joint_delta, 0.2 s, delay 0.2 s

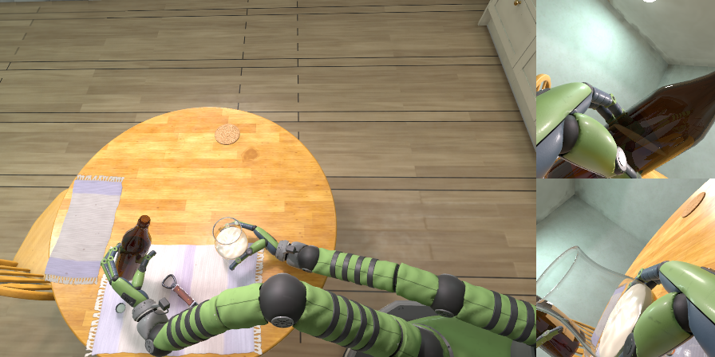R joints -70 102 -3 27 -8 -19 93, 336 736 84, -34 94 -3, 94 34 0, 102, tips 14 -16 144, 23 103 143, 5 98 144. L joints 67 32 -34 82 133 75 -75, 291 983 180, 96 12 -26, -3 -87 -49, 77, tips 14 7 145, 23 -86 144, 6 -86 144. Torso joints 276. Camera -8 554 1152, 48 6 -87, 3 -100 -5

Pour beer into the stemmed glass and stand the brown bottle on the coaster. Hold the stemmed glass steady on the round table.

R500499499502502500499474t502515503i499485501m501491500 L465443465610498570266485t502474504i499521497m500511498
